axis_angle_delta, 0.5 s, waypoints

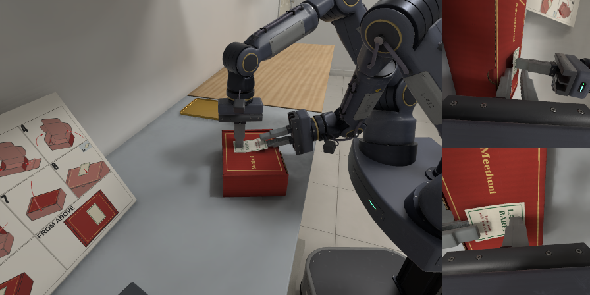R 528 -41 79, 0 0 -100, 100 3 0, 0. L 458 -41 84, 97 4 -24, 24 1 97, 14. Base. Camera 550 616 468, 4 -85 -53, -100 -3 -2

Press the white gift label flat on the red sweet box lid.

right position: 0.0 0.0 -0.2; rotation: -0.04 1.00 -0.03 0.8
left position: -1.0 0.0 0.2; rotation: 0.16 -0.02 -0.99 0.5; gripper: 1.3
base: 0.0 0.0 0.0
